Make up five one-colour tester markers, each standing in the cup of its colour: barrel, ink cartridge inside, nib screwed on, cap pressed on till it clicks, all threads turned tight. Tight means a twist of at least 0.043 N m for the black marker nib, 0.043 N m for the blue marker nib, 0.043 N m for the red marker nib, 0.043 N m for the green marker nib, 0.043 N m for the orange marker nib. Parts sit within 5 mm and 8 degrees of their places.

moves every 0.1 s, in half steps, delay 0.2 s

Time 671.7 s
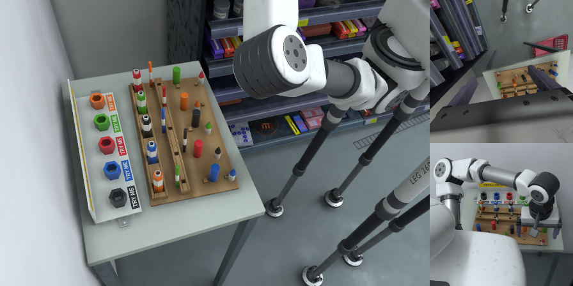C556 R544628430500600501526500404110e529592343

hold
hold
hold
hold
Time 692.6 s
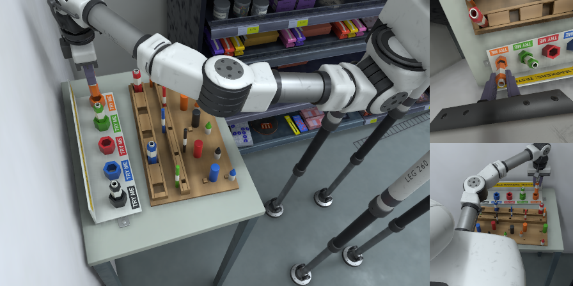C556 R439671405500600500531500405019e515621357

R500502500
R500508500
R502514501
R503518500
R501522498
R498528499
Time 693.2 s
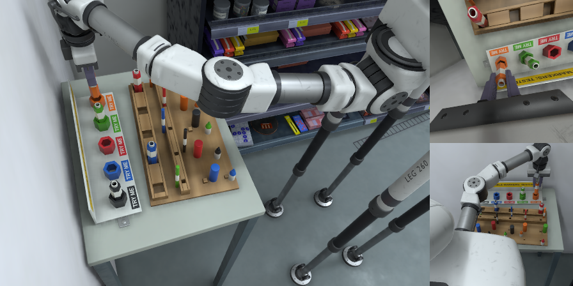C556 R439673405500600500531500405019e515622357

R499534502
R500532500
R500524500
R500512500
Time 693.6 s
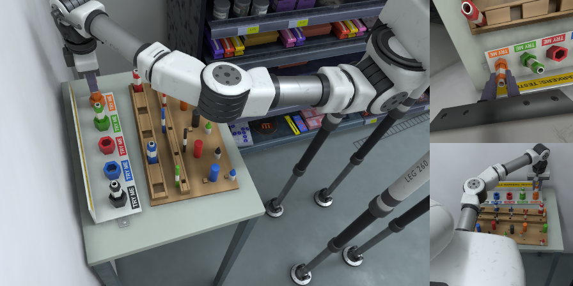C556 R439680405500600500531500405019e515625356

hold
hold
hold
R500500500500500500517
hold
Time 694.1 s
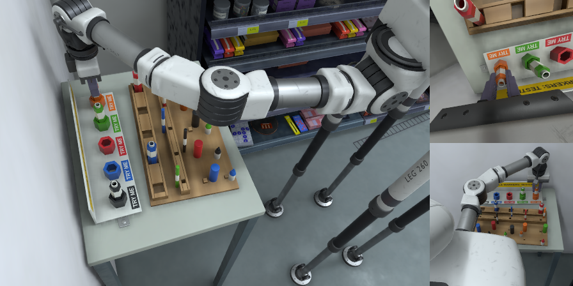C556 R439682405500600500531500405019e514626356

hold
hold
hold
hold
hold
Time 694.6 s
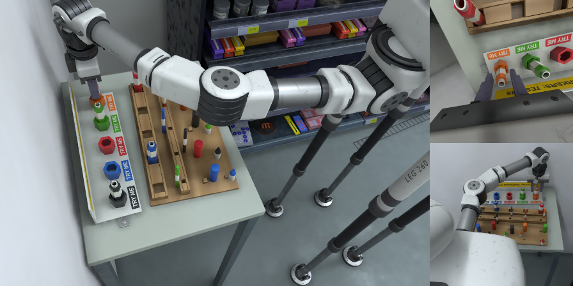C556 R439682405500600500531500405036e514626356

hold
R502484501500496500500
R505466503500488500500
R519442511499478502500
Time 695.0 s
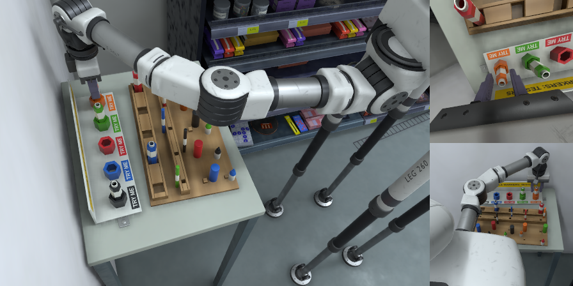C556 R439681405500600500532500405036e515626356

R537430521499470502500
R560438533500466500500
R578462542500464500500
R587492547500464500500
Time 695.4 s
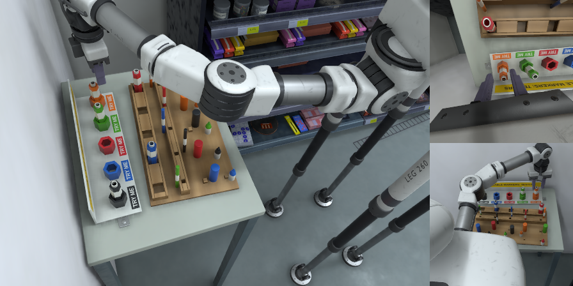C556 R446668410500600500550500414036e516619352

R584514547501466498500
R561528535501472498500
R535534520501482498500
R514526508500490500500
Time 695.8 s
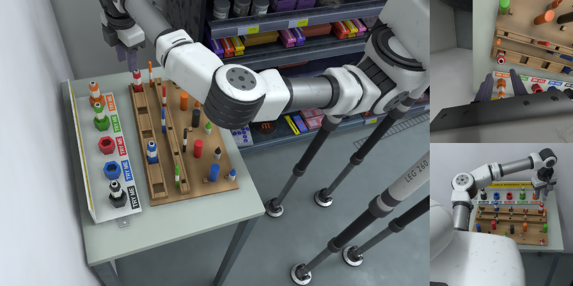C556 R463669418500600500569500428036e518617347

R503514502
R500506500
hold
hold
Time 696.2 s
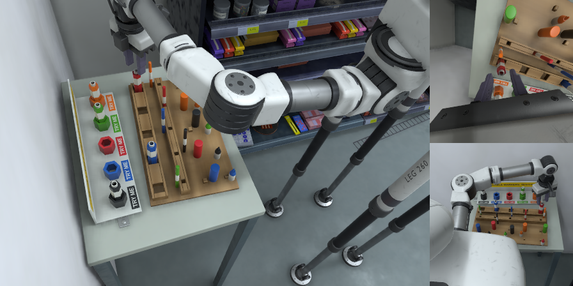C556 R465673419499600500572500431036e518619346

hold
R500508500500502500500
R499518502500504500500
R500530500
R500538500
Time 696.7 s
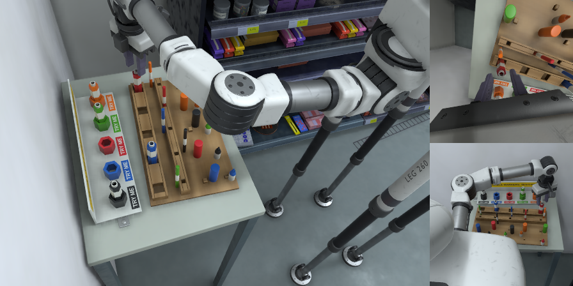C556 R465675419500600500572500430036e518620346

R500534500
R500526500500500500473
R500514500
hold
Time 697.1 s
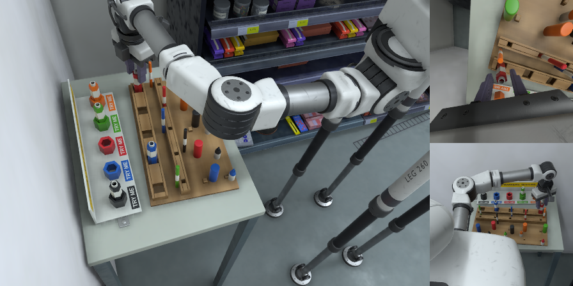C556 R465682419500600500571500430036e518623346

R500500500
Re500506500
hold
hold
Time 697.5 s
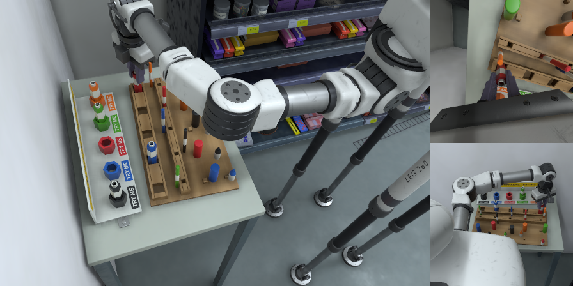C556 R465683419500600500571500430019e518624346

hold
hold
R500486500
R500468500500502500500
R498438496500506500500
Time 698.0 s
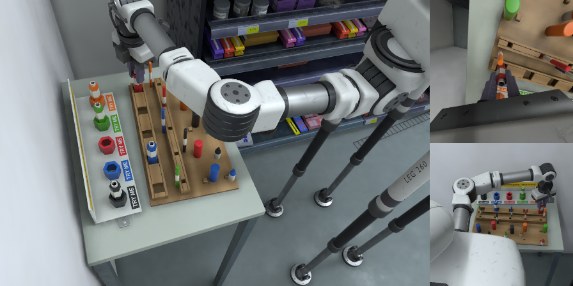C556 R465682419500600500571500430019e518624346

R496416488501512498500
R491410467501518498500
R486420444500520500500
R479444422500522500500
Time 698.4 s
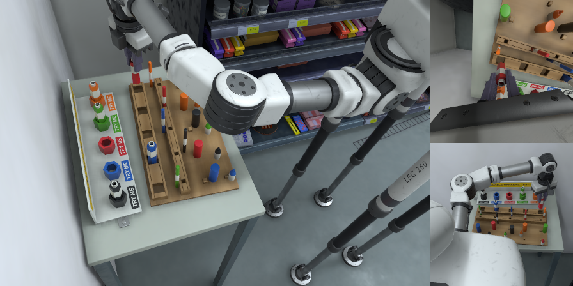C556 R464666416500600500565500424019e519616345

R475468407500522500500
R472490400500522500500
R472504400500522500500
R472518400498522499500
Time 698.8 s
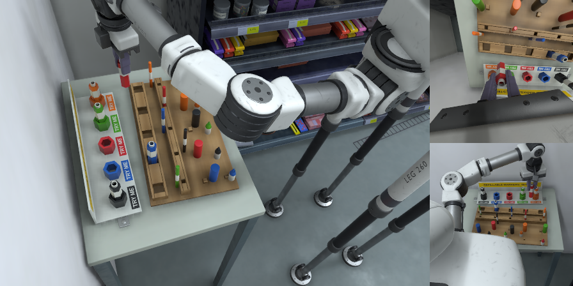C556 R458658398500600501552501415019e524614336

R473528403498520499500
R476538410500520500500
R479544419500520500500
R485544445499514502500
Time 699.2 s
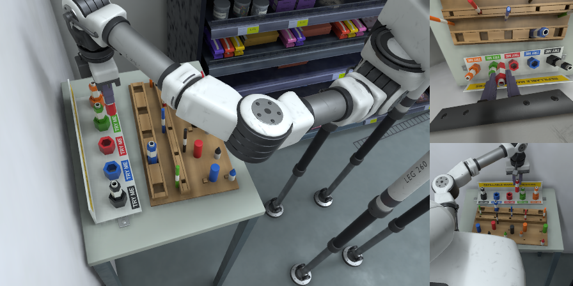C556 R453663377500600500538500408019e528618329

R492538473499508502500
R497522490
R500510497
hold
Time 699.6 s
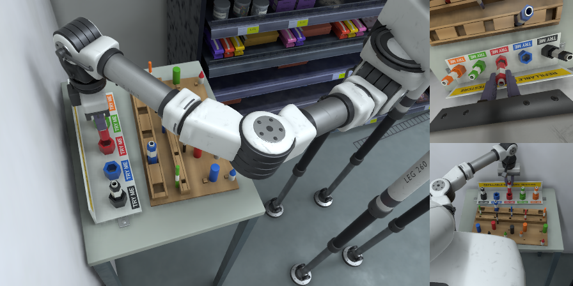C556 R450671370500600500532500405019e529621325

hold
hold
R500508503
R500514503500502500500
R500520500
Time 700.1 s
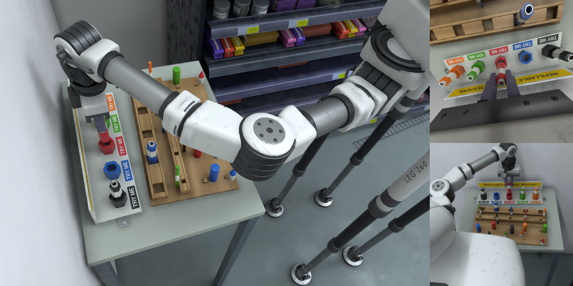C556 R450671369500600500532500405019e529622325

R500524500
R500530500
R500536500
R500534500
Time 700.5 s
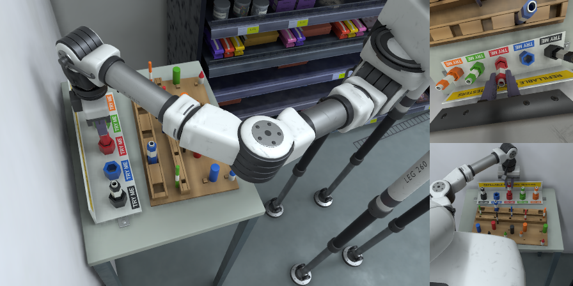C556 R450676370500600500531500405019e529624325

R500526500
R500512500
hold
hold
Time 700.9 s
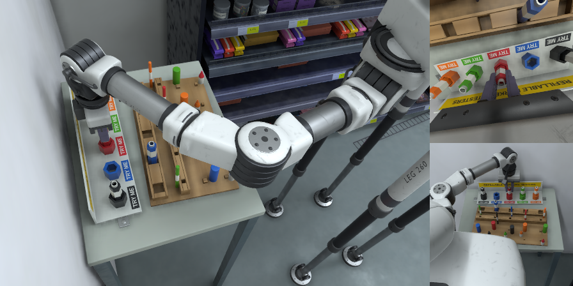C556 R450682370500600500531500405019e529627325

R500502500501500498517
hold
hold
hold
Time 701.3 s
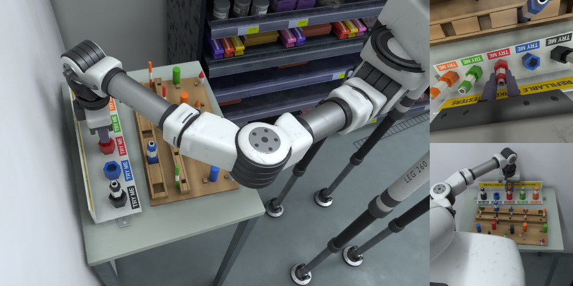C556 R450682370500600500531500405019e529627325

hold
hold
hold
hold
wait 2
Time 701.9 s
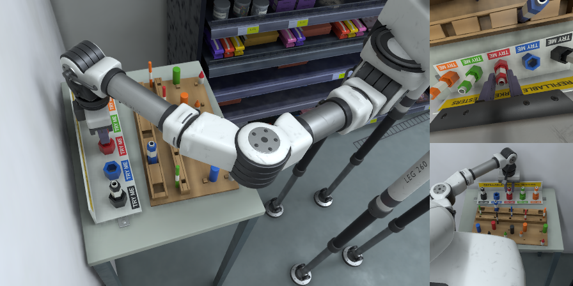C556 R450682370500600500531500405036e529627325

hold
hold
hold
hold
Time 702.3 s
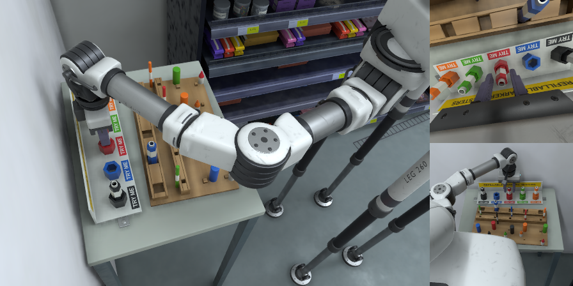C556 R450682370500600500531500405036e529627325

hold
R500486500
R503470500500498500500
R510444497
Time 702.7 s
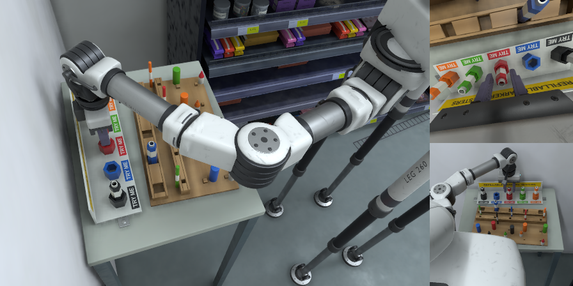C556 R450682370500600500531500405036e529627325

R519424494500498500500
R538420488500496500500
R559434483500496500500
R577464478500496500500
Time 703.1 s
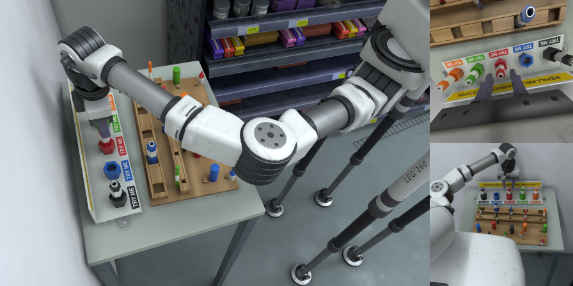C556 R453669369500600500532500405036e532620322

R589494474
R589524474498496499500e564516437
R579542478
R554546486501498498500
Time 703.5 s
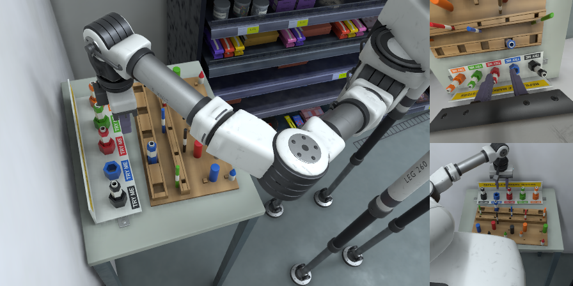C556 R470664364499600500535500406036e544618310

R529540493501498498500
R511526498
R503514500
hold
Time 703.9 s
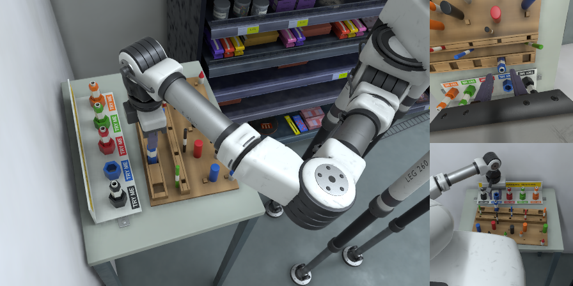C556 R480672361500600500536500407036e550622304

hold
hold
R500508500
R500518500
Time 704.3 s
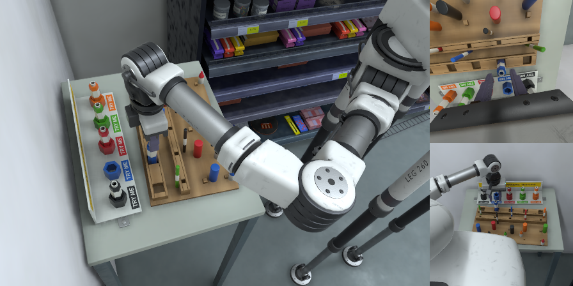C556 R480673361500600500537500407036e550623304

R500532500
R500540500
R500536500
R500524500500500500473
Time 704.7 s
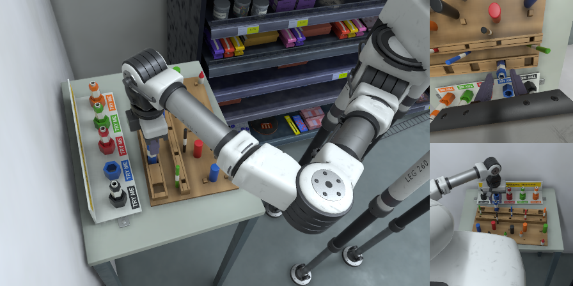C556 R480679361500600500537500407036e550626304

R500514500
hold
R500502500
hold
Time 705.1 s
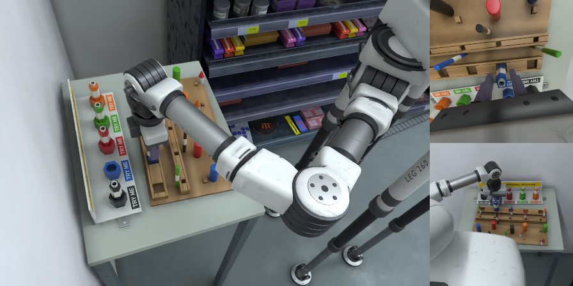C556 R480683361500600500537500407033e550627304

hold
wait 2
R500486500
R498470499
R497442498
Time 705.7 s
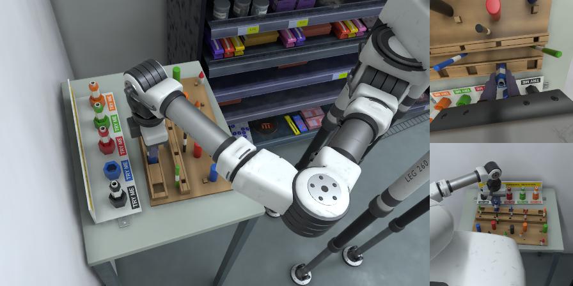C556 R480683361500600500537500407019e550627304

R491422496500502500500
R472414488500504500500
R452422481
R431448473500504500500
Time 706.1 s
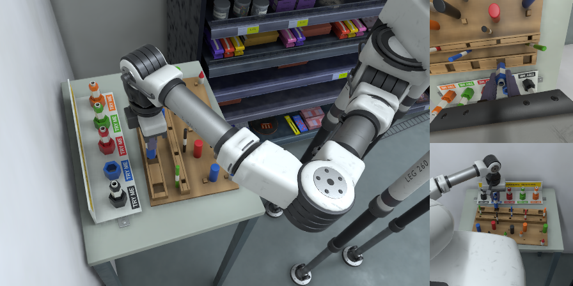C556 R478669360500600500536500407019e549620306

R418480467500504500500
R423520468500504500500
R436548472
R463556484499502502500
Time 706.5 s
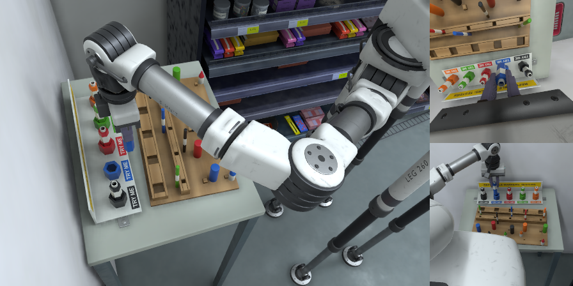C556 R463661355500600501533500406019e541617313

R485548494499502502500
R496528499
R500514500
R500504500
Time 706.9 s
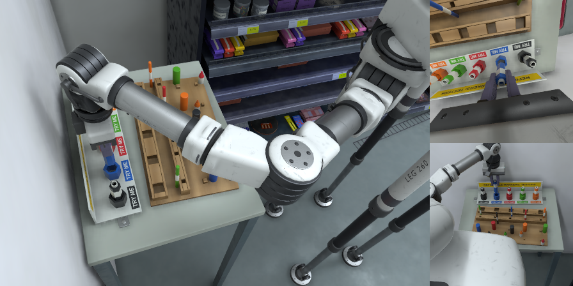C556 R456671352500600500532500405019e538622314

hold
hold
R500500500
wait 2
R500508500
R502514501500502500500
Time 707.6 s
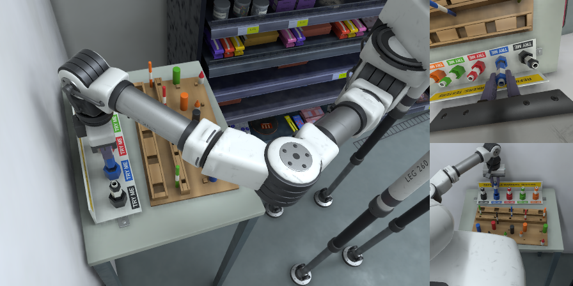C556 R456672352500600500532500405019e538622314

R502520501
R500522500
R500528500
R500534500
